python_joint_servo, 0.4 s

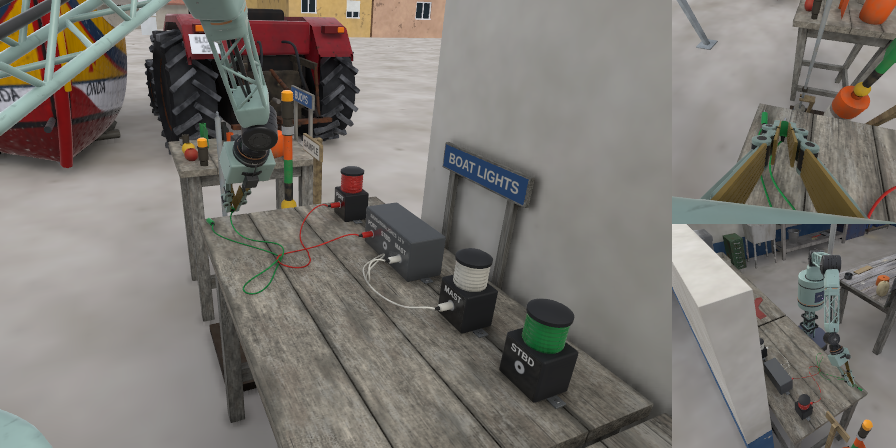R joints 32 66 78 -105 -25 -104, 1022 -448 80, 60 12 -79, 11 -99 -6, 14. Torso joints 246. Camera -251 -225 599, 83 -36 -42, -39 -92 3
arm.servo_j([0.554, 1.150, 1.356, -1.825, -0.443, -1.816])
arm.gripper.move(0.014)
torso.move(0.246)

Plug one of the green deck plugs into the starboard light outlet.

arm.servo_j([0.619, 1.095, 1.517, -1.470, -0.451, -1.949])
arm.gripper.move(0.000)
